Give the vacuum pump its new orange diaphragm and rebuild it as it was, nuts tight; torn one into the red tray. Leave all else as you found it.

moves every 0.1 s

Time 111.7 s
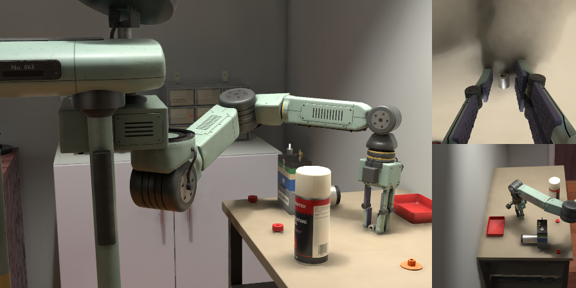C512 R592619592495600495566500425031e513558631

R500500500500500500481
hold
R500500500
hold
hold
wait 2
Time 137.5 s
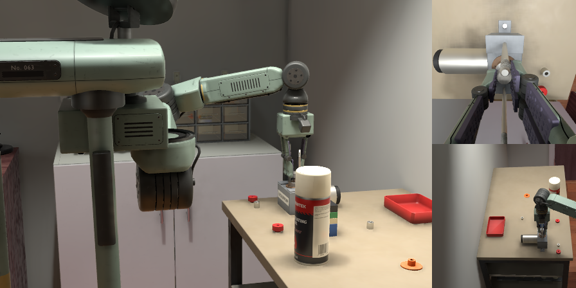C512 R549596634501600500402501479018e461556640

R500492500
R500496500
hold
hold
R494499499
R486498497
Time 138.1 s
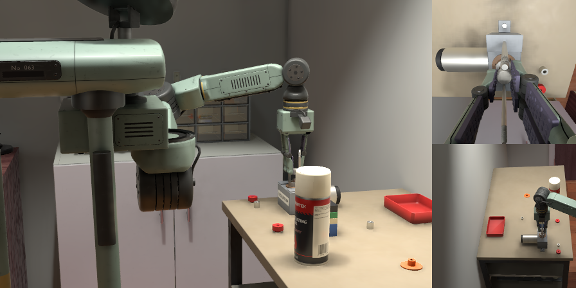C512 R549595634500600500402500479018e461554639

R474497495
R464497492
R458501485
R460508480
R474524485
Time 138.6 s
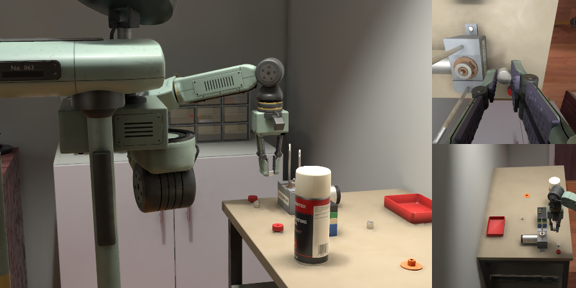C512 R531595627501600501402501479018e443557636

R489539493
R498543498
R499539499
R499530499e497510501
R500523500e498508501
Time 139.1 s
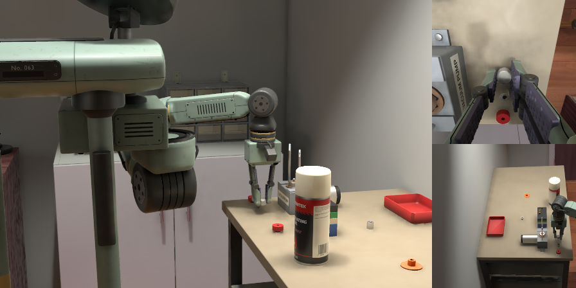C512 R528614625500600500402500478018e439566637

R500515500
R500510500
R500505500
hold
hold
R500501500500500500515
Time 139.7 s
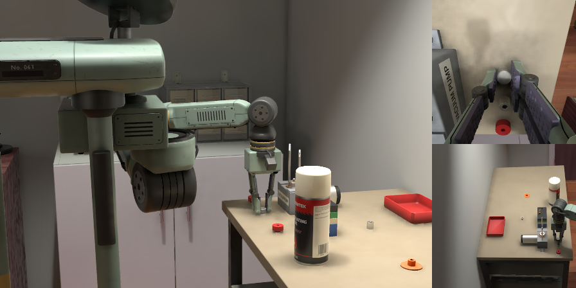C512 R528619625500600500402500478018e439568638

hold
hold
hold
hold
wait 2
R500500500
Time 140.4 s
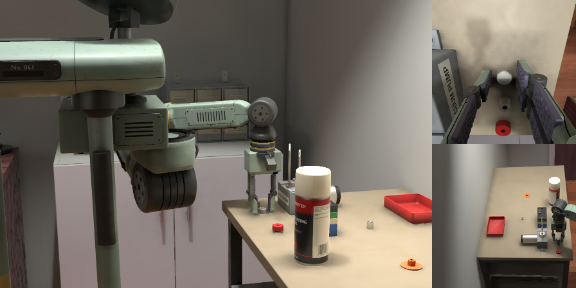C512 R528619625500600500402500478033e439568638

hold
hold
R500494500
R500487500
R500475500
R500465500
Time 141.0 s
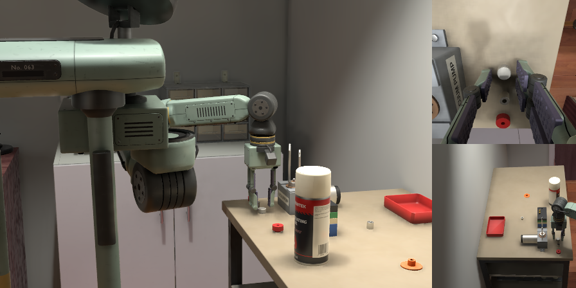C512 R528614625500600500402500478033e439566637

R501455501
R504452503500500500508
R516463510
R529477518
R540489518
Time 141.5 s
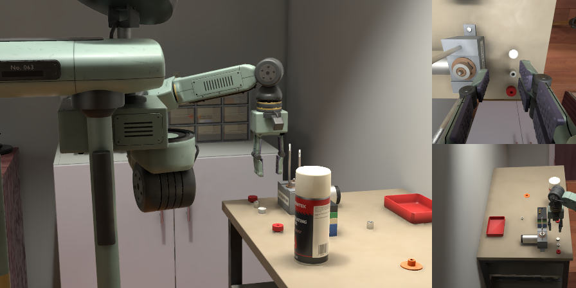C512 R534594630501600500402501479041e447556637

R542498513
R534508508
R524516505
R512521503
R504520501
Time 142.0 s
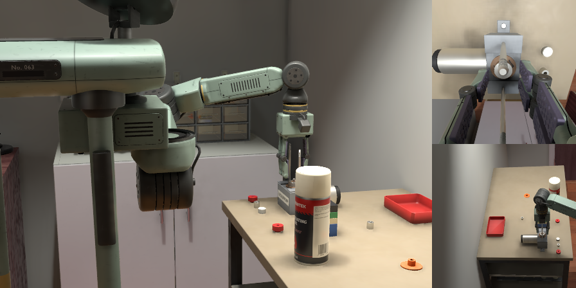C512 R549598634500600500402500478041e461557640

R500515500
R500510499500500500500
R500505500
hold
hold
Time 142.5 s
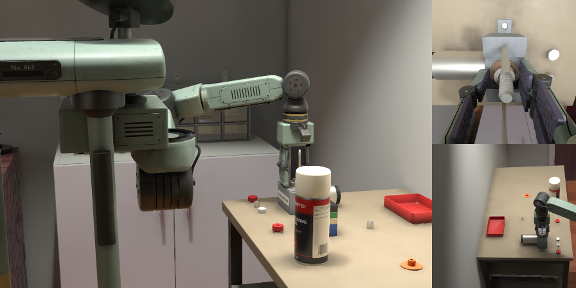C512 R549603634500600500402500478042e461559641

R500500500500500500460
hold
hold
hold
hold
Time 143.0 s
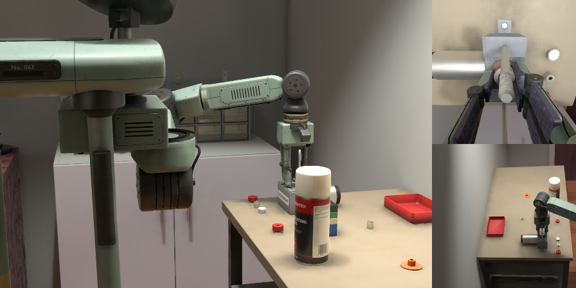C512 R549603634500600500402500478027e461559641

hold
hold
hold
hold
hold
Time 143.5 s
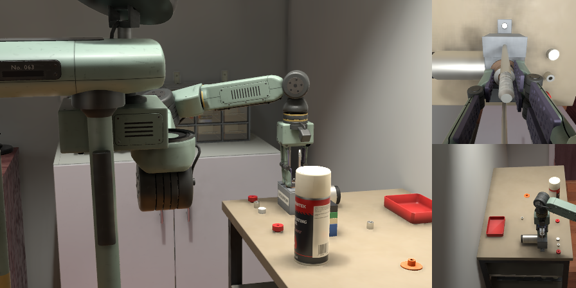C512 R549603634500600500402500478026e461559641

R500494500
R500489500
R500484500e501488496
R498481499e499488496
R486482497
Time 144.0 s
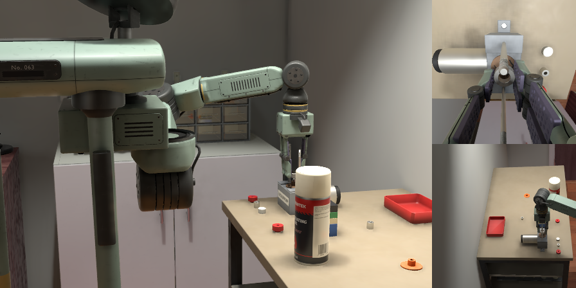C512 R549596634500600500402500479026e461555640

R473485493
R462492485
R459498476
R470504463
R483511455
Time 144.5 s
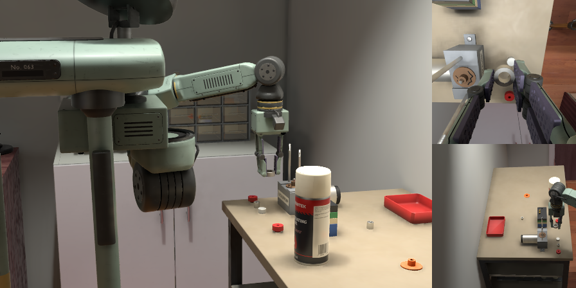C512 R532594621501600501402501478026e445555636

R494526465
R498540481e498513504
R500543493e497517505
R500537498e497515504
R500530499
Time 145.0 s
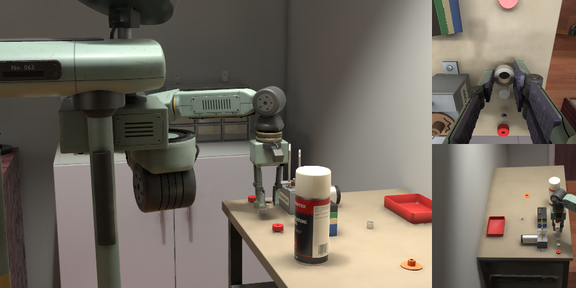C512 R531613613500600500402500478026e444560638

R500525500
R500517500
R500510500
R500505500
hold
hold
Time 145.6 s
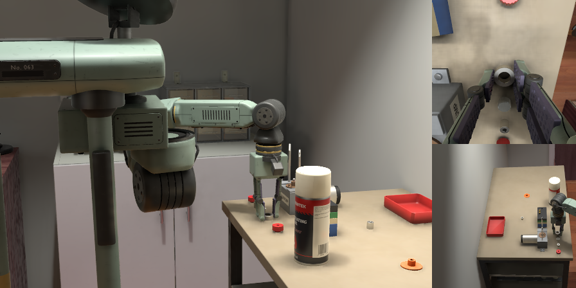C512 R531619613500600500402500478026e444564638

R500502500500500500516
hold
hold
hold
R500499500
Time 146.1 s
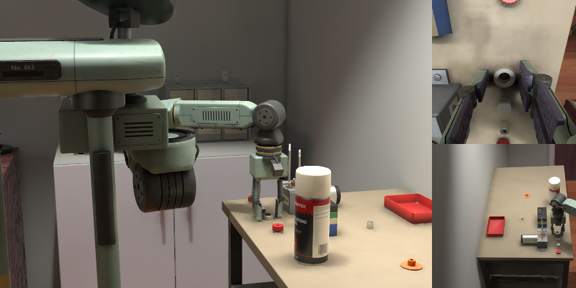C512 R531619613500600500402500478042e444564638

hold
hold
hold
R500495500
R500488500500500500486
R499477503
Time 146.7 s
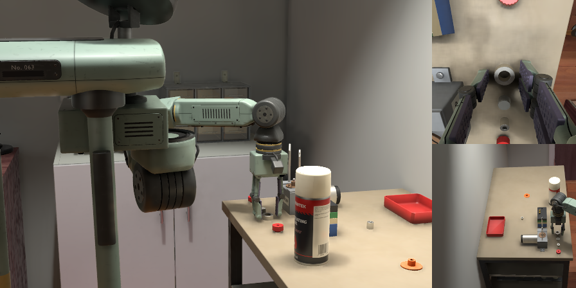C512 R531617613500600500402500478041e444563638

R498469508
R496463518
R494462527
R496464532
R502468532
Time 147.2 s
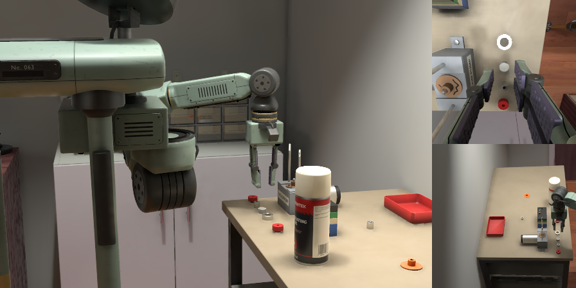C512 R529598624500600500402500478028e441558636

R518480525
R533491517
R541499510
R540502508
R531509506
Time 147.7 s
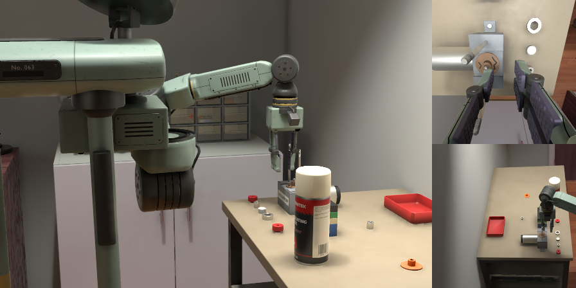C512 R544593633500600499402499479028e457554639

R520517504
R510520501e505504502
R504519500e500506502
R500514500e498506502
R500510500
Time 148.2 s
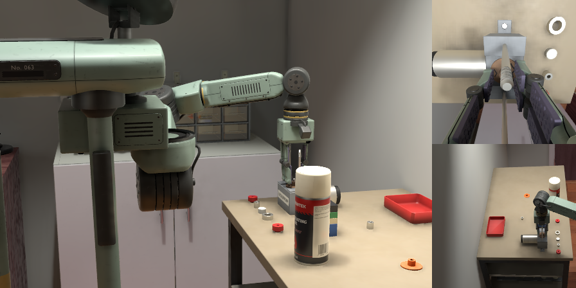C512 R549601634500600500402500478028e461557640

hold
hold
R500500500
R500500500500500500483
hold
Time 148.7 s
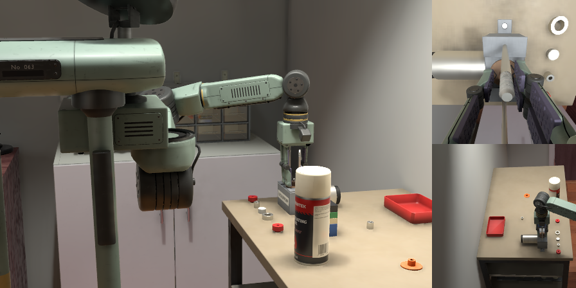C512 R549603634500600500402500478026e461557640

R500500500
hold
hold
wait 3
R500497500
R500493500
